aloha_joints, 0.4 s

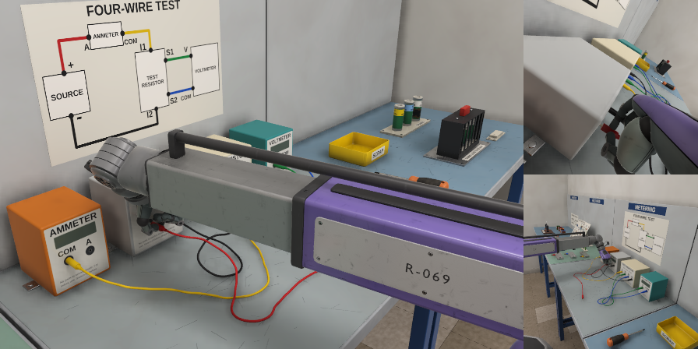R joints 15 90 222 -38 -85 100, 736 -307 52, 17 -6 -98, -35 -94 0, 0, tips 17 39 104, 19 57 103, 7 32 70, -8 28 64, -17 31 57. Torso joints 628. Base. Camera 304 426 532, 26 -88 -40, -96 -28 0
[0.268, 1.569, 0.222, -0.659, -1.478, 1.748, 0.00, 0.017, 0.039, 0.104, 0.019, 0.057, 0.103, 0.007, 0.032, 0.070, -0.008, 0.028, 0.064, -0.017, 0.031, 0.057, 0.628, 0.000, 0.000, 0.000]

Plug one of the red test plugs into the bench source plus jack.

[0.267, 1.567, 0.241, -0.665, -1.497, 1.798, 0.00, 0.021, 0.060, 0.084, 0.024, 0.037, 0.089, 0.007, 0.032, 0.070, -0.008, 0.028, 0.064, -0.017, 0.031, 0.058, 0.628, 0.000, 0.000, 0.000]
